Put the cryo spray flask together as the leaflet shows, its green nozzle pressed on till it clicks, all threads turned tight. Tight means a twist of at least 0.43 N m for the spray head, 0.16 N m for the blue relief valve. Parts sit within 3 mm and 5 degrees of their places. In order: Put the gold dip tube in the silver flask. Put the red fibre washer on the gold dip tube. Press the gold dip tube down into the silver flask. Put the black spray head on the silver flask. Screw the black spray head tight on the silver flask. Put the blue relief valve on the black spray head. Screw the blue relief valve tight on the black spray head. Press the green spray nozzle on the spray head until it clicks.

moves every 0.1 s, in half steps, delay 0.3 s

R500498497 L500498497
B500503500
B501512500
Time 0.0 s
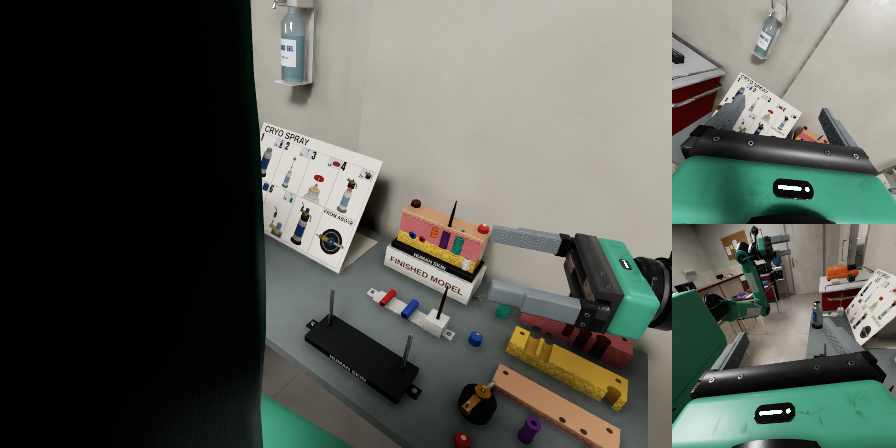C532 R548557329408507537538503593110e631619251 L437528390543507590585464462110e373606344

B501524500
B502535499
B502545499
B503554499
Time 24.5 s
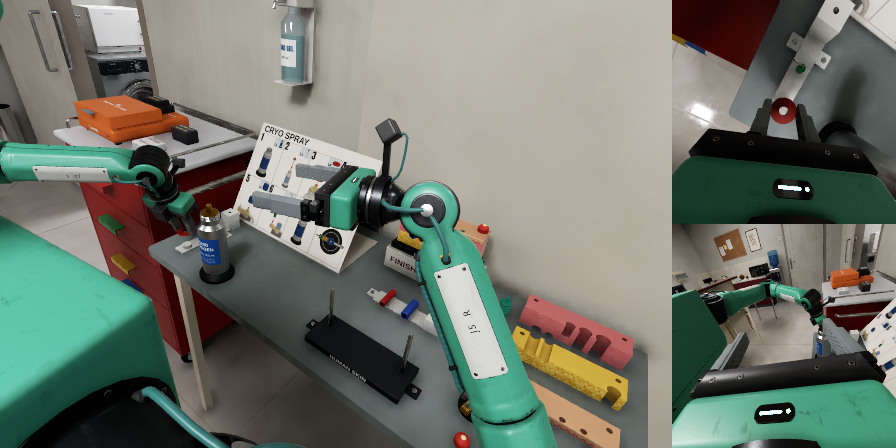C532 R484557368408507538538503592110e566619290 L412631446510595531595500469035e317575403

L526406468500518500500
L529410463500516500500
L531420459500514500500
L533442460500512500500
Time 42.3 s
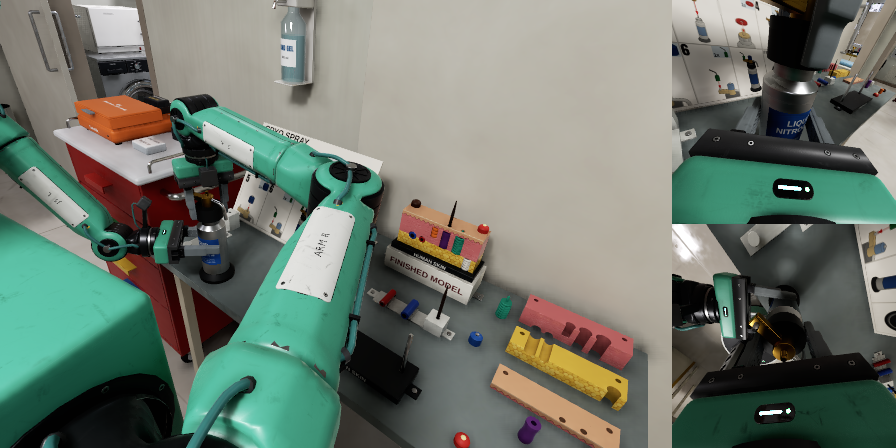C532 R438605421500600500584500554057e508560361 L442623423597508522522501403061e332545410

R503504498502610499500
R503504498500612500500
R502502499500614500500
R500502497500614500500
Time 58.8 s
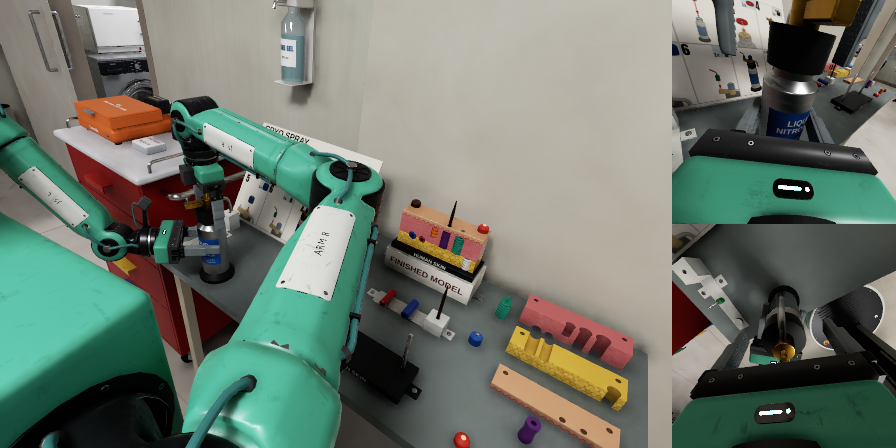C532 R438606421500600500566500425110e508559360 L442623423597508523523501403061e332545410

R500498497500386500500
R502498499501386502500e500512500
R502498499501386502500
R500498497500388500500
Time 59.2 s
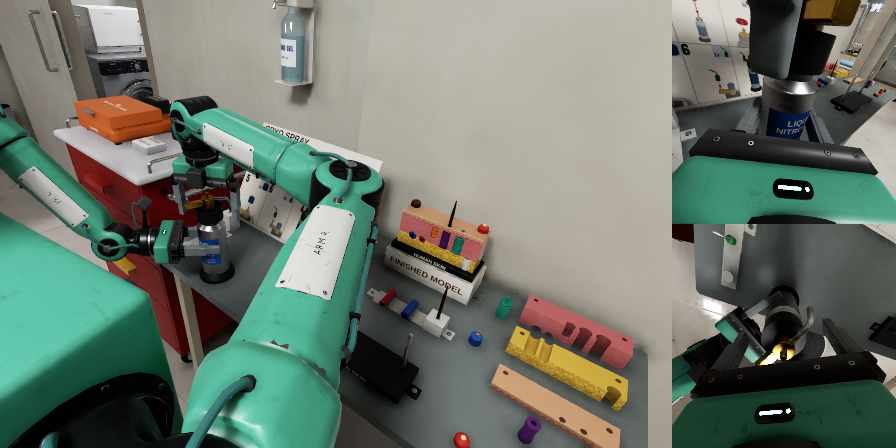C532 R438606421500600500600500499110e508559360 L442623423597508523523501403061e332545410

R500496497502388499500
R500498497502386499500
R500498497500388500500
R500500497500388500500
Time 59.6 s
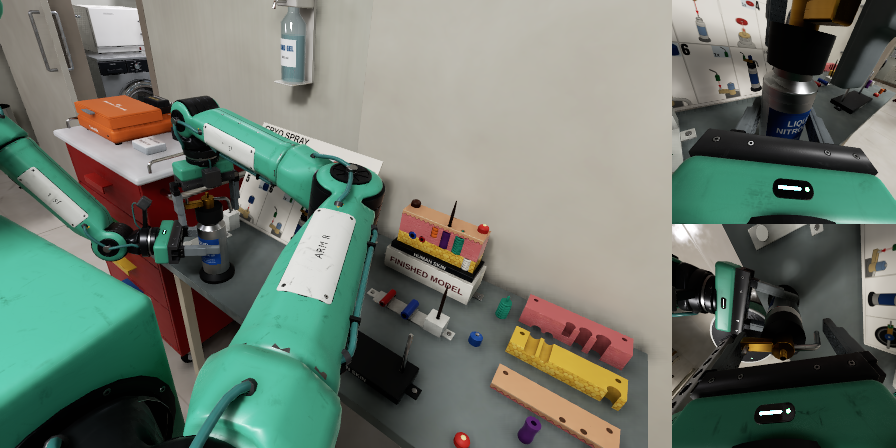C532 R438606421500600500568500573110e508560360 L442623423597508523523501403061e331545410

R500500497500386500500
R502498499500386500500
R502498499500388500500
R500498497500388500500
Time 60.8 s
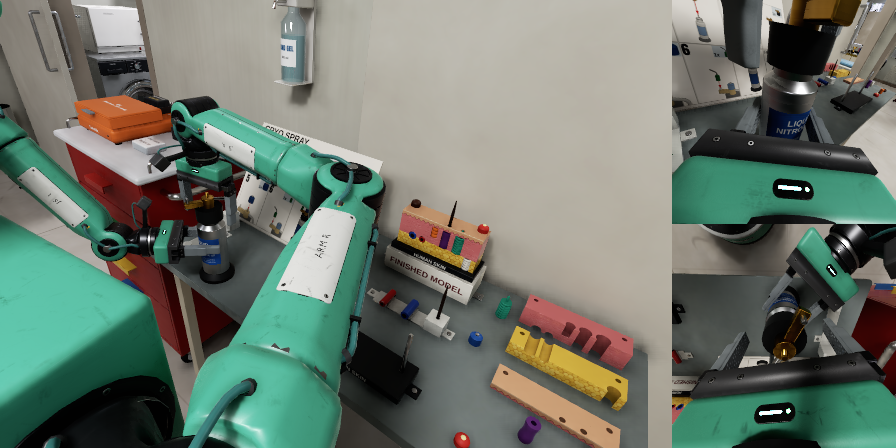C532 R438606421500600500410500543100e509560360 L442623423597508523523501403061e331545410

R500498497500500500460
R502498496500500500490
R502498496500508500490
R502498496500548500490
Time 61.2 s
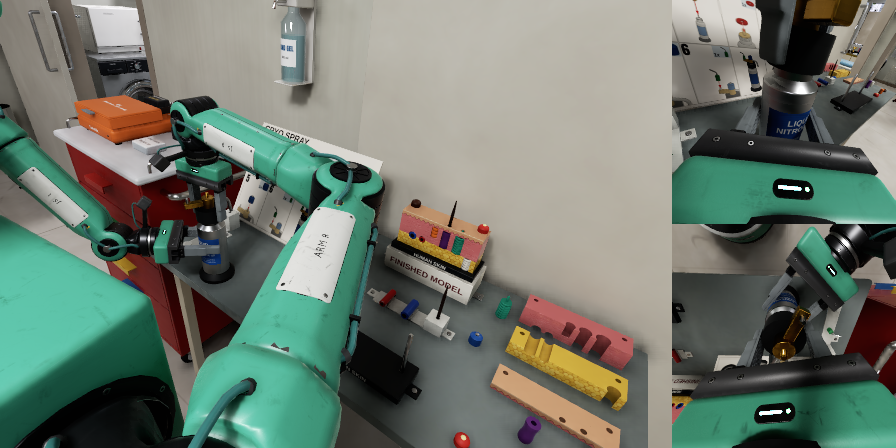C532 R438606422500600500410500543057e508559360 L442623423597508523523501403061e331545410

R502498496500588500500
R502498496500610500500e496508501
R500498497500614500500
R500498497500614500500
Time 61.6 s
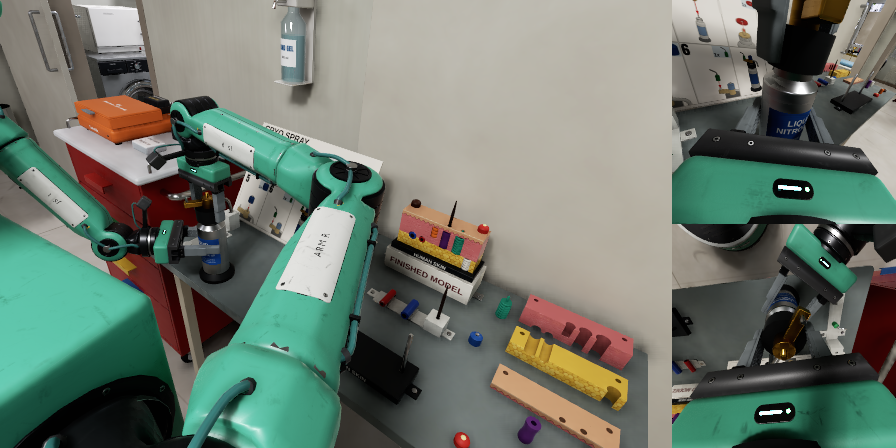C532 R438606421500600500422500562057e508559360 L442623423597508523523501403061e331545410

R500498497501614502500
R500498497501614502500
R500498497501614502500
R500498497501614502500
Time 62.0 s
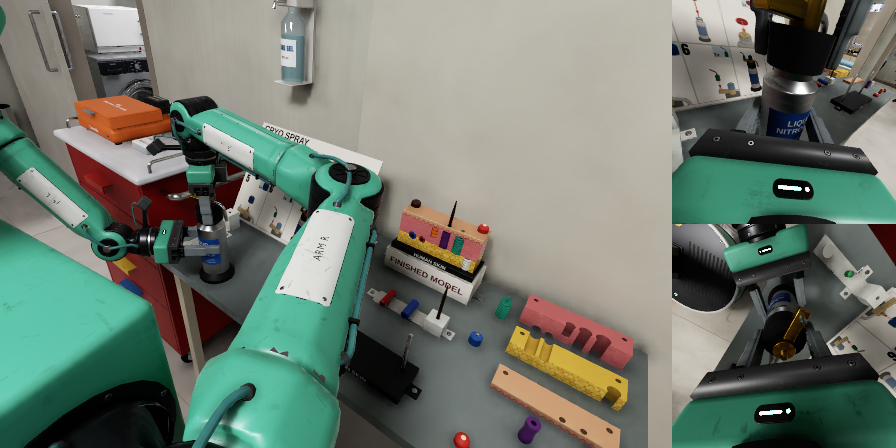C532 R438606421501600500494500600057e508560360 L442623423597508523523501403060e331546409

R502498499501614502500
R502498499501614502500e497506502
R502498499501614502500
R502498499503612500500
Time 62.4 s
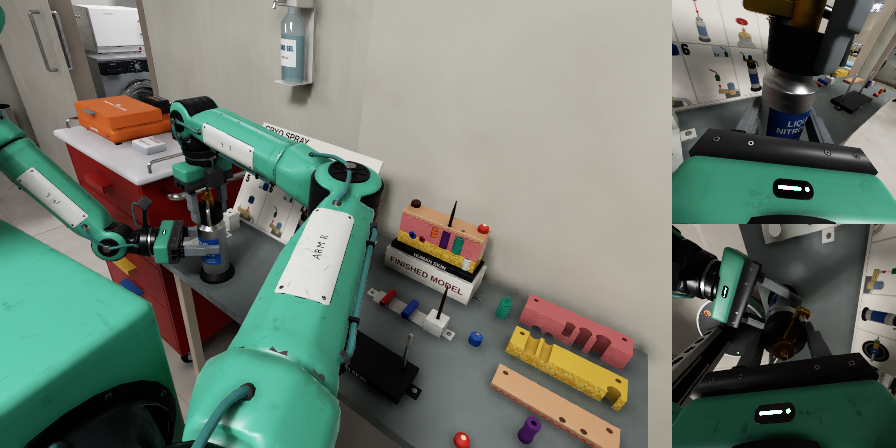C532 R438606421501600500570500571057e508559360 L442623423597508522523501403060e331546409

R502498499503614500500
R502498499503614500500
R502498499503612500500
R502498499503614500500e498504501
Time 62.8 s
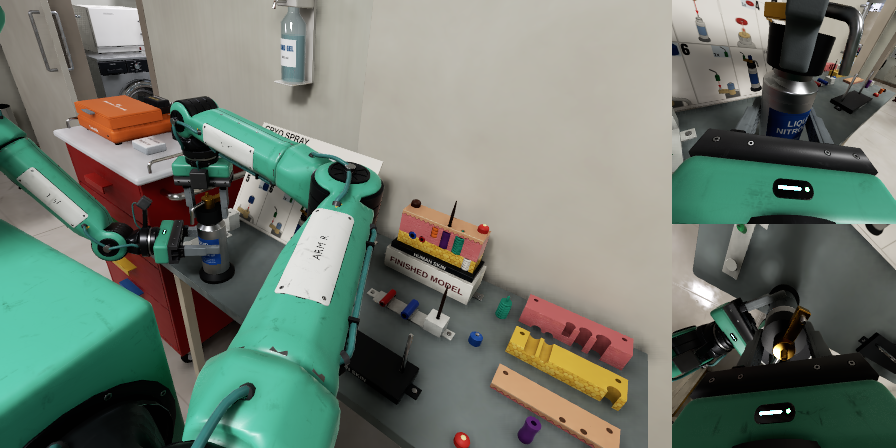C532 R438606421500600500600500496057e508560360 L442623423597508522522501403060e331545409

R503498498503614500500
R503498498502614499500
R503498498502614499500
R503498498502614499500
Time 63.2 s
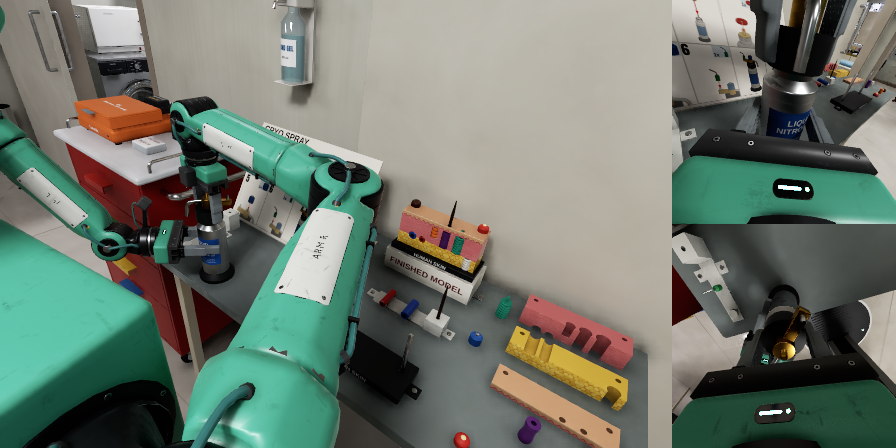C532 R438606421500600500564500423057e508559360 L442623423597508522522501403060e331546409

R503498498502606499500e498506501
R503498498502568499500
hold
R503498498502504499500
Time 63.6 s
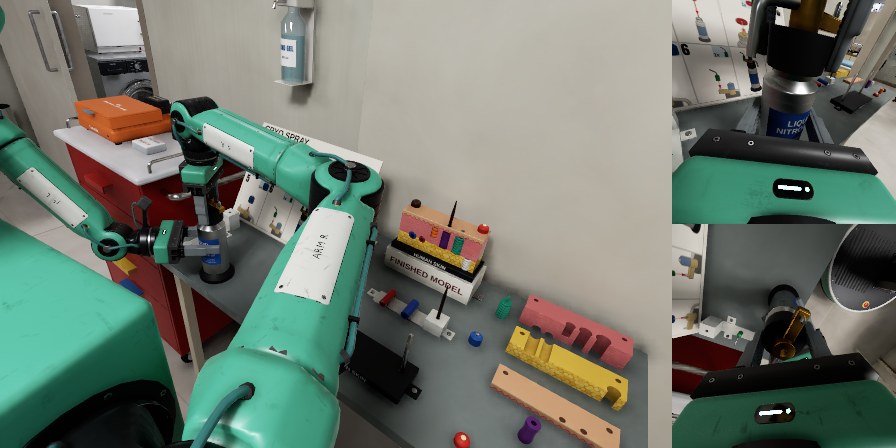C532 R438606421500600500477500403057e508560360 L442623423597508522523501403060e331545410

hold
R503498498502500499540
R503498498502500499540
R503498498502498499540
R500498497500498500525
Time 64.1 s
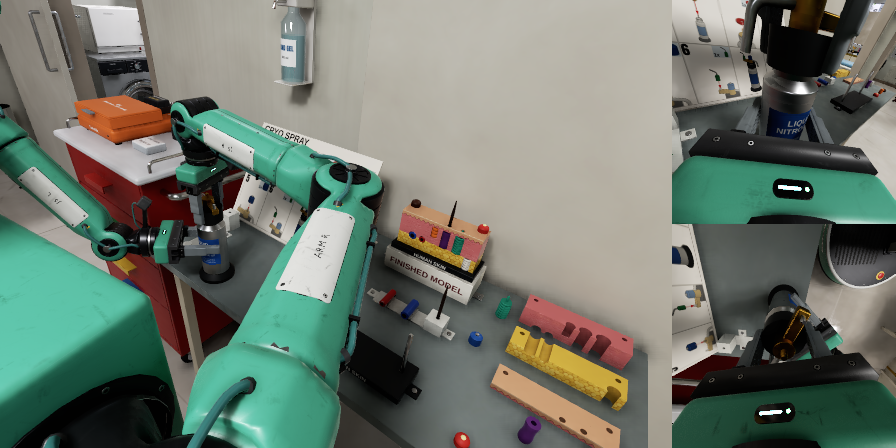C532 R438606421500600500466500406057e508560360 L442623423597508522522501403060e331545410

hold
hold
R500498497502492499500
R500498497502454499500
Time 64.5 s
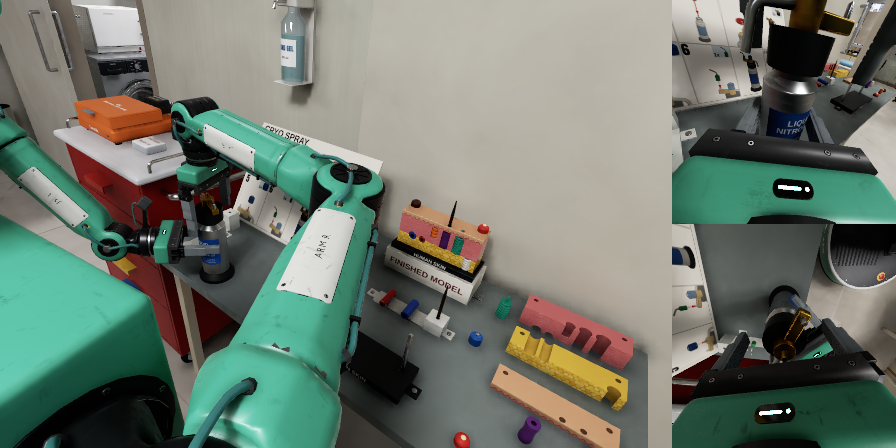C532 R438606421500600500466500406110e508560360 L442623423597508522522501403060e331545410

R500498497500414500500
R500498497500392500500
R500498497500388500500
R500498497500388500500
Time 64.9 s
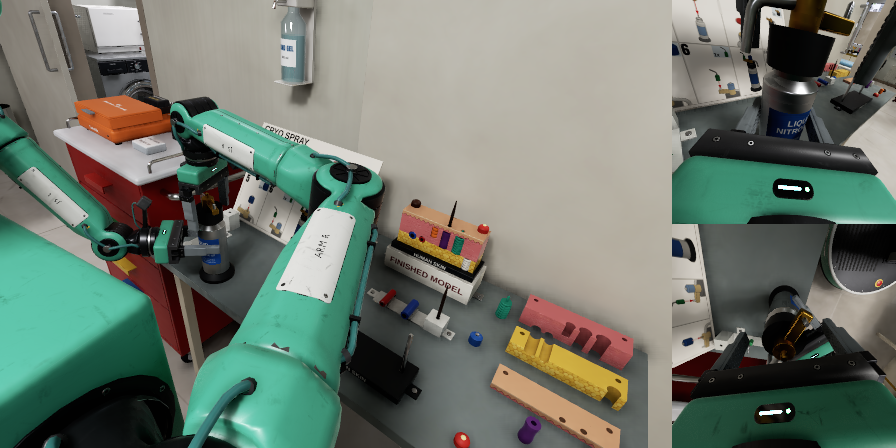C532 R438606421500600500480501402110e508560360 L442623423597508522522501403060e331545410

R502498499500388500500
R502498499500388500500
R500498497500388500500
R500498497502388499500
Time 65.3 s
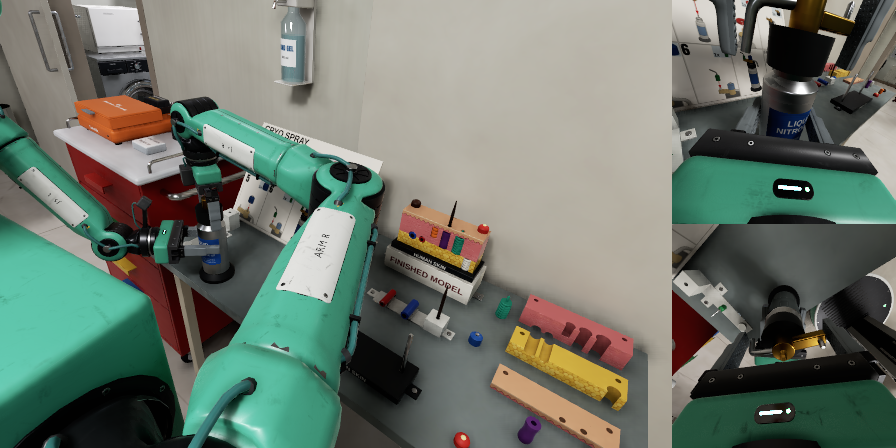C532 R438606421500600500557500418110e508560360 L442623423597508522523501403060e331545410

R500498497502388499500
R500498497500388500500
R500498497500388500500
R500498497500388500500
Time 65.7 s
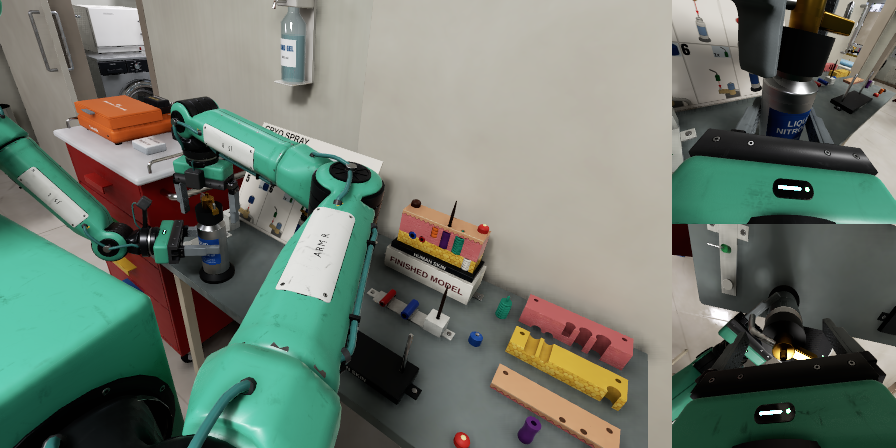C532 R438606421500600500599500487110e508559360 L442623423597508522523501403060e331545410

R503498498500390500500
R503498498500388500500
R500498497500388500500
R500498497500388500500
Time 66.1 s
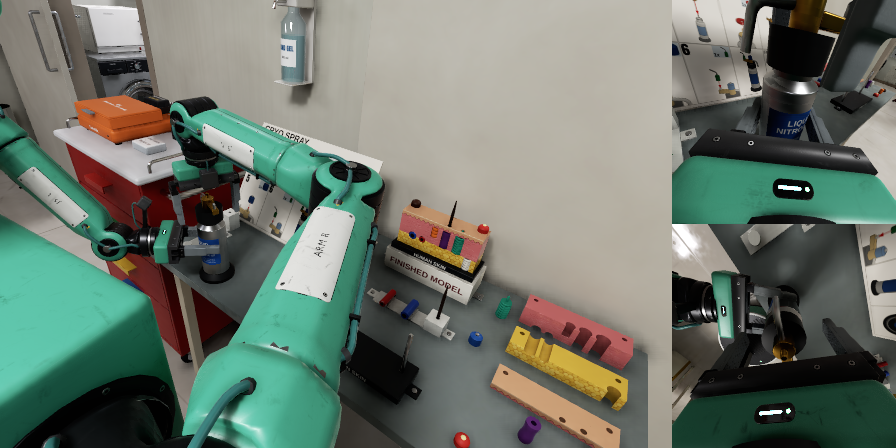C532 R438606421500600500577500564110e508559360 L442623423597508523523501403060e331545410

R500498497500388500500
R500498497500388500500e496508501
R500498497500388500500
R500498497500388500500
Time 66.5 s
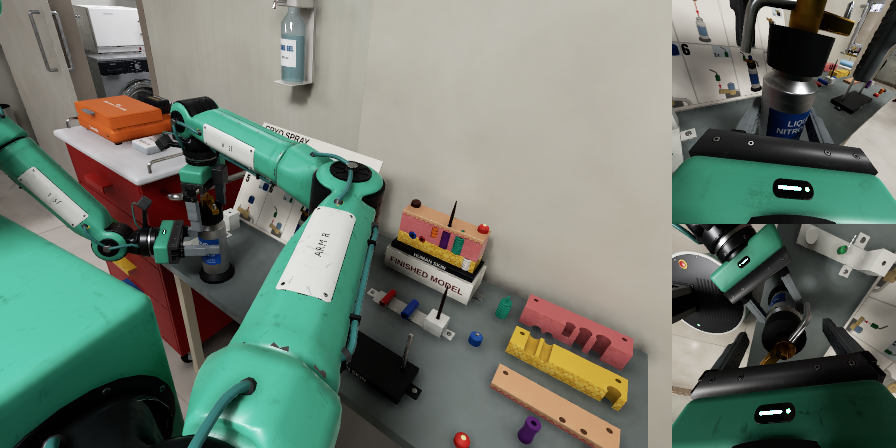C532 R438606421500600500505500600110e509559360 L442623423597508523523501403060e331545410

R502498499500388500500
R500500497500388500500
R500498497500388500500
R500498497502388499500
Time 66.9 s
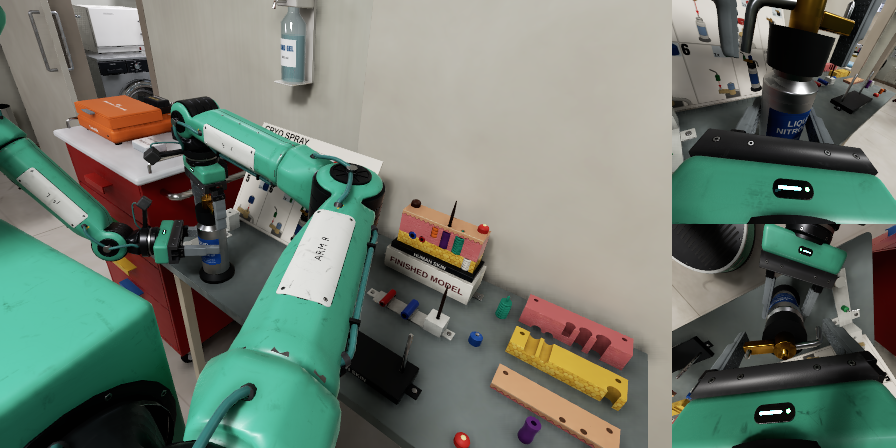C532 R438606421500600500430500571110e508560360 L442623423597508523523501403060e331546409

R500498497502396499500
R500498497500434500500
hold
hold
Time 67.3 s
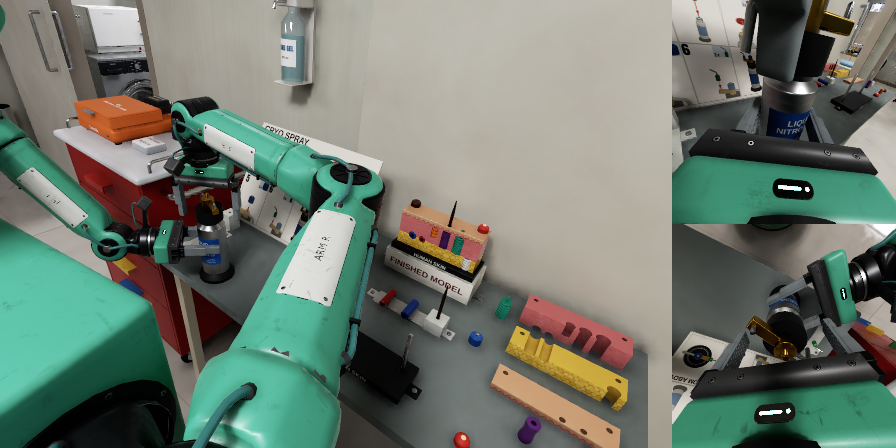C532 R438606421500600500400500496110e509560360 L442623423597508523523501403060e331546409

R500498497500500500460
R500498497500500500460
R500498497500500500460
R502498499500500500460
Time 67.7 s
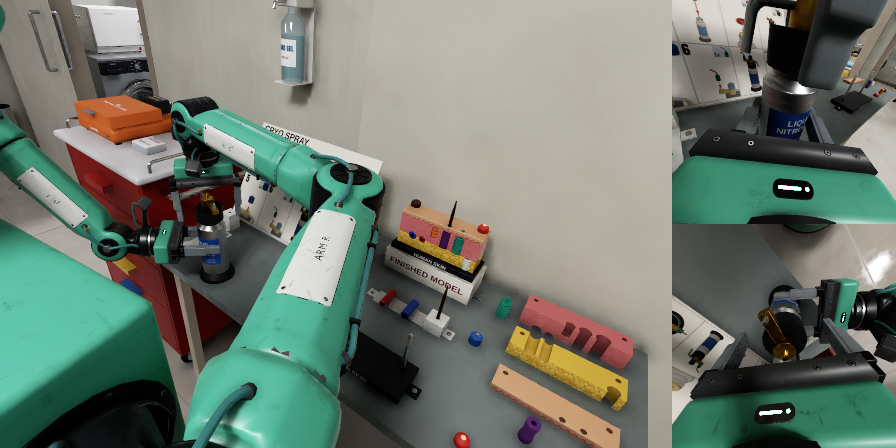C532 R438606421500600500405500467110e509560360 L442623423597508523523501403060e331546410

R502498499500500500460
R502498499500500500490
R502498499502508499490
R502498499502544499490
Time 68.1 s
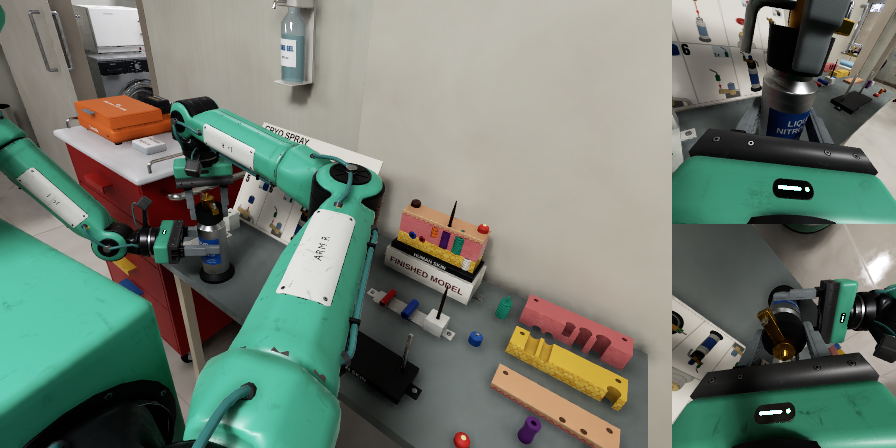C532 R438606421500600500406500467056e508560360 L442623423597508523523501403060e331546410

R502498499500582500500
R502500499500602500500
R502500499502606499500
R503500498500606500500e497504502
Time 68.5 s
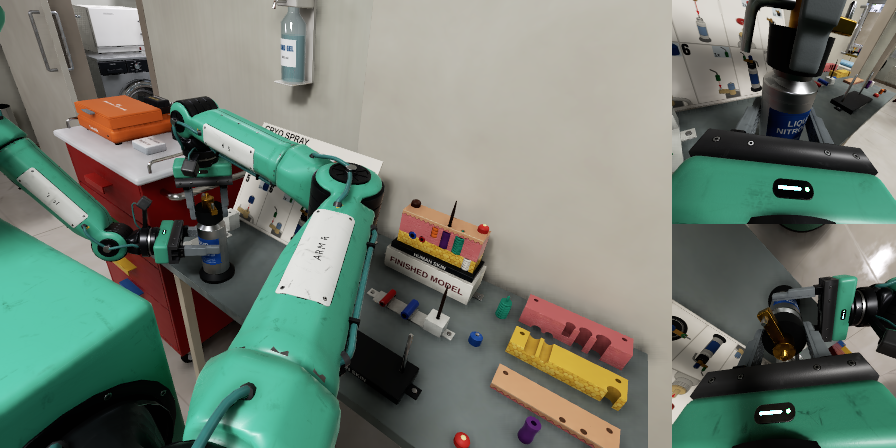C532 R438606421500600500402500480056e508560360 L442623423597508523523501403060e331546410

R503498498500606500500
R503498498500608500500
R503500498500608500500
R503498498500606500500
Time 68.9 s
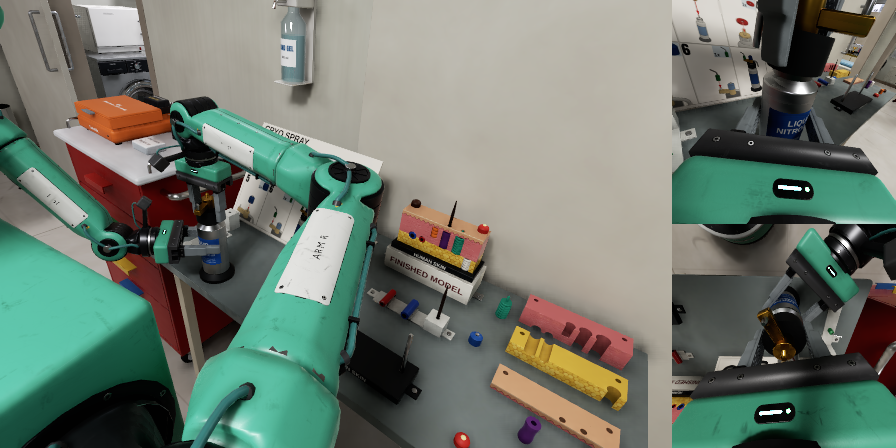C532 R438606421500600500420500560056e508560360 L442623423597508523523501403060e331545410

R503498498500606500500e500508500
R503498498500606500500 Le501500502
R503498498500604500500
R502498496500592500500
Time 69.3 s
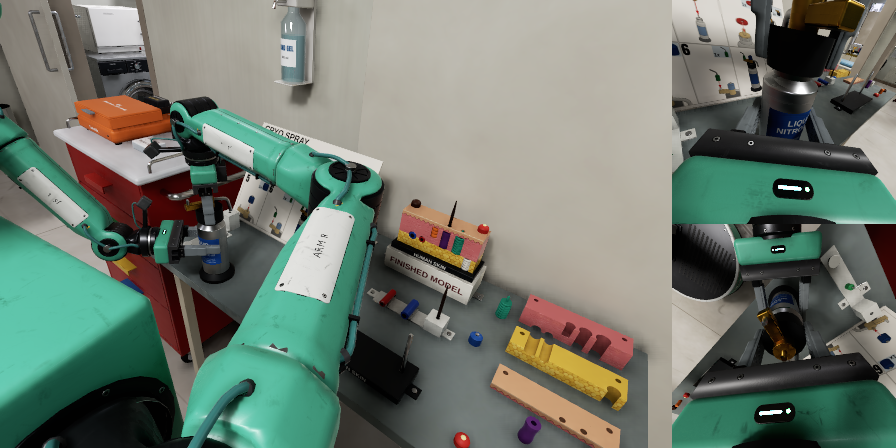C532 R438606421500600500486500599056e508560361 L442623423597508523523501403060e332545410

R503498498500578500500
R502498496500562500500
R502498496500550500500
R502498496500540500500
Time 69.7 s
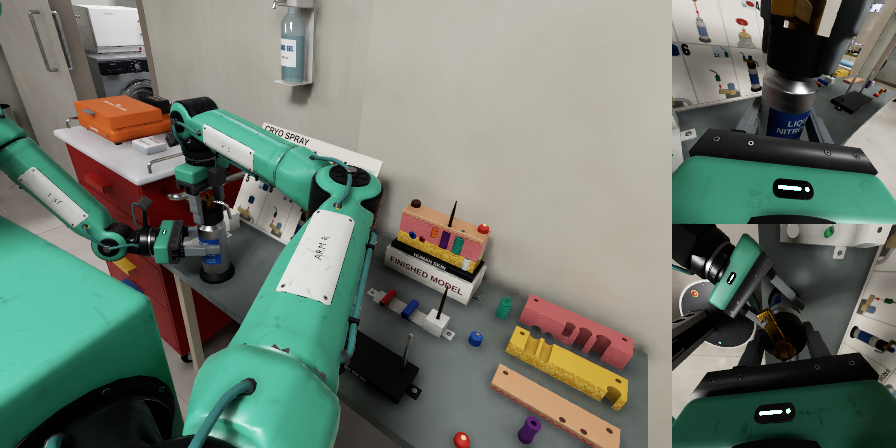C532 R438606422500600500548500588056e508561361 L442623423597508523523501403060e331545410

R502498496500532500500
R502498496500522500500
hold
R502498496500512500500
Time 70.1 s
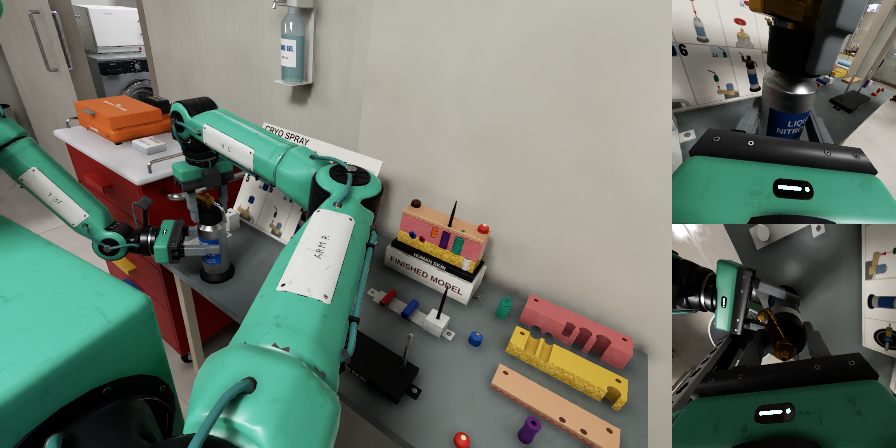C532 R438606422500600500576500565056e508561361 L442623423598508521521501402060e332545410

hold
hold
R500498497500510500524
hold
hold
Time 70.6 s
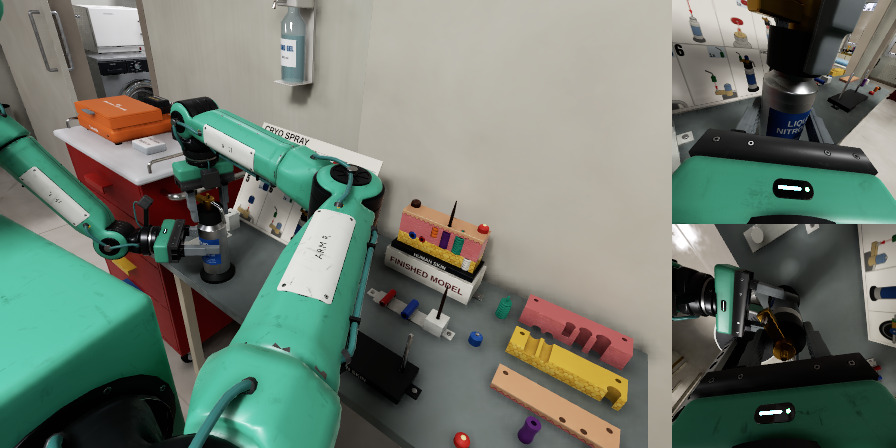C532 R438606421500600500579500561056e508560360 L442623423598508519519501402060e332545410

hold
R500494497
R500472497
R502446496
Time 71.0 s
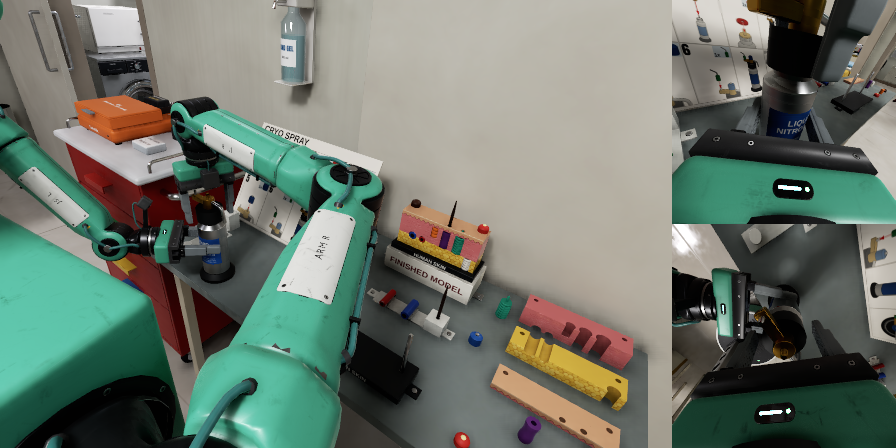C532 R438606421500600500582500558080e508560360 L442623423597508523523501403060e331545410

R514434492503496500500
R530436487503490500497
R558446481504486499500
R582458475506484498500
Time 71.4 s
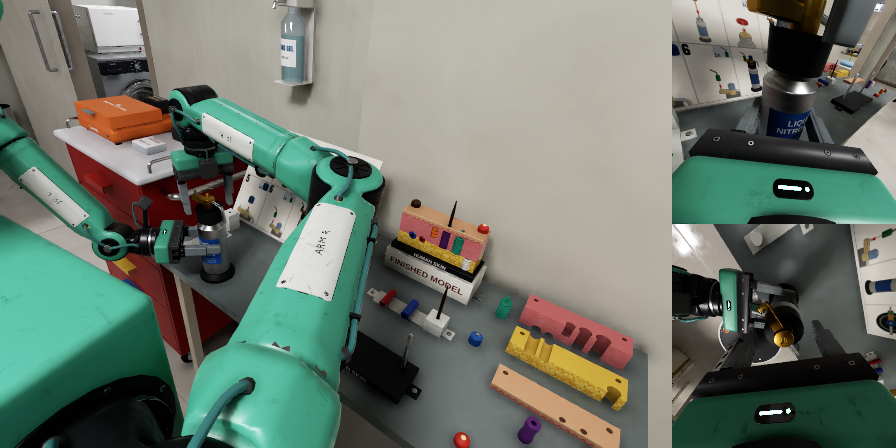C532 R439599421500600500582500558080e508557360 L442623423597508523523501403060e331545410

R598470470508482497500
R603482470510480497497
R605490470514480495500
R605496470515478493500
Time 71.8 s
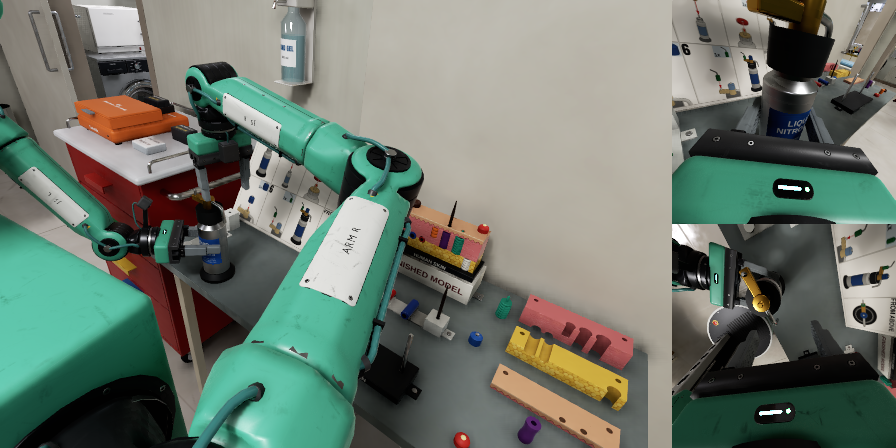C532 R452588417501600505575496566077e519552356 L442623423597508523523501403060e331545410

R604498468515478493500
R604502468515476493496
R605504470514476492500
R605506470513476490500
